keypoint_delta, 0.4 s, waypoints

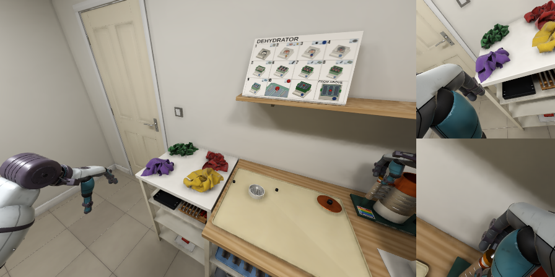R 811 463 484, 2 100 3, 49 -4 87, 34, tips 22 33 153, 33 84 154, 10 92 156. L -443 473 405, 0 100 0, -7 0 -100, 119, tips 21 14 152, 30 -130 154, 6 -130 154. Base. Camera 684, 0 47 88, 100 0 0

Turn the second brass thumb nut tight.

R531501496500500504496501496t500500500i501499500m499489497 L500500499500500501500500501 B500500499
